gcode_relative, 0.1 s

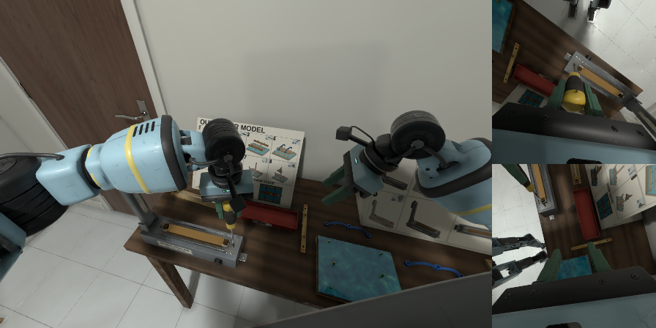R 390 -275 270, 22 41 -89, 89 -46 0, 50. L 402 -29 228, -1 -1 -100, 9 100 -1, 33. Base. Head -10 41. Camera 107 -15 642, 74 -14 -66, -18 -98 0

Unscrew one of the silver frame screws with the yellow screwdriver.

T2 G91 G1 X0.2 Y0.6 Z-1.0 A0.0 B0.1 C11.8 S0.0
